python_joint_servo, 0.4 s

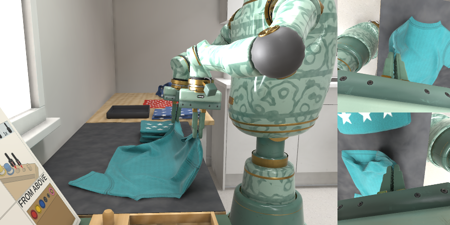R joints 43 29 -69 123 87 -130 29, 337 -91 920, 14 2 -99, -99 -9 -14, 3. L joints 55 60 -77 138 93 -109 16, 296 228 952, 6 1 -100, 99 -9 6, 4. Torso joints 403. Base. Camera 415 1065 1180, -5 -98 -20, -100 5 -1
right.servo_j([0.755, 0.502, -1.196, 2.146, 1.527, -2.262, 0.509])
right.gripper.move(0.003)
left.servo_j([0.959, 1.049, -1.340, 2.417, 1.629, -1.909, 0.288])
left.gripper.move(0.004)
torso.move(0.403)
base.move(0.000, 0.000, 0.000)

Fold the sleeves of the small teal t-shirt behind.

right.servo_j([0.629, 0.538, -1.228, 2.171, 1.359, -2.189, 0.495])
right.gripper.move(0.000)
left.servo_j([0.938, 1.005, -1.364, 2.381, 1.639, -1.907, 0.259])
left.gripper.move(0.001)
